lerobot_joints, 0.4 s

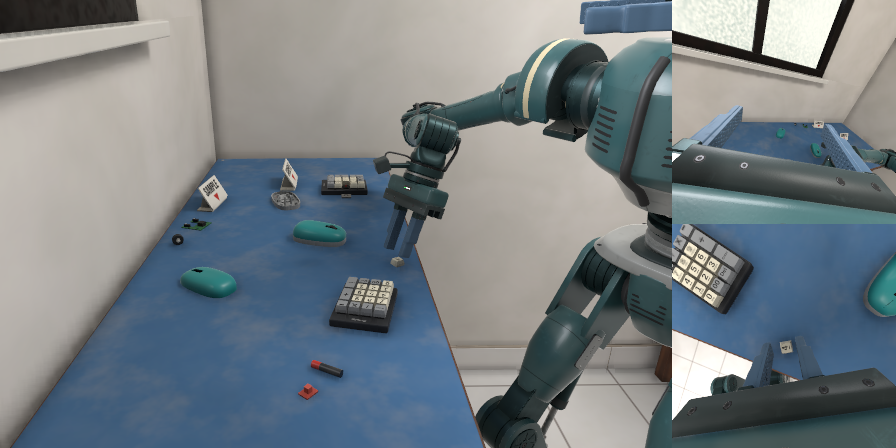R joints 27 67 -36 138 -126 88 55, 370 -263 37, 36 2 -93, 5 -100 0, 32. L joints 61 38 -14 130 -108 68 23, 428 96 431, 62 -78 -7, -78 -62 3, 110. Torso joints 355. Base. Camera 907 432 444, -47 -80 -38, -86 51 0
{"right_j1.pos": 26.8, "right_j2.pos": 67.0, "right_j3.pos": -35.9, "right_j4.pos": 138.2, "right_j5.pos": -126.4, "right_j6.pos": 88.1, "right_j7.pos": 54.5, "right_grip.pos": 29, "left_j1.pos": 61.2, "left_j2.pos": 37.9, "left_j3.pos": -14.3, "left_j4.pos": 130.1, "left_j5.pos": -107.8, "left_j6.pos": 67.9, "left_j7.pos": 22.6, "left_grip.pos": 100, "t1.pos": 354.6, "forward.pos": 0.0, "left.pos": 0.0, "turn_left.pos": 0.0}

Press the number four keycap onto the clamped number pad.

{"right_j1.pos": 25.2, "right_j2.pos": 66.3, "right_j3.pos": -37.1, "right_j4.pos": 136.9, "right_j5.pos": -129.0, "right_j6.pos": 86.9, "right_j7.pos": 55.5, "right_grip.pos": 25, "left_j1.pos": 61.2, "left_j2.pos": 37.9, "left_j3.pos": -14.3, "left_j4.pos": 130.1, "left_j5.pos": -107.8, "left_j6.pos": 67.9, "left_j7.pos": 22.6, "left_grip.pos": 100, "t1.pos": 354.6, "forward.pos": 0.1, "left.pos": 0.1, "turn_left.pos": 0.0}
